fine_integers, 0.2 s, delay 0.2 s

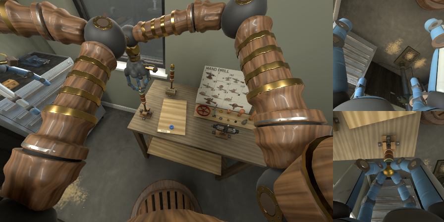R 695 91 275, 0 0 -100, -33 94 0, 21, tips 0 -19 180, 21 -1 179, 1 21 179, -20 0 179. L 489 532 427, 5 1 -100, -56 -83 -4, 195, tips 0 110 179, 110 0 179, 0 -110 179, -110 0 179. Camera 113 -8 761, 61 -7 -79, -10 -99 0
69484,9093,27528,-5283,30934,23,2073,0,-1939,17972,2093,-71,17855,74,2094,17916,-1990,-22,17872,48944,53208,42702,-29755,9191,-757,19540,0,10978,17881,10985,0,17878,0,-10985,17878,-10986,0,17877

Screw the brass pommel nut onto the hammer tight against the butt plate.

69506,9273,27337,7274,30550,71,573,0,-1126,17576,993,229,17355,-42,880,17340,-1066,-2,17440,48934,53265,42687,-29752,9186,-772,19540,0,10979,17881,10987,0,17877,0,-10987,17877,-10987,0,17877
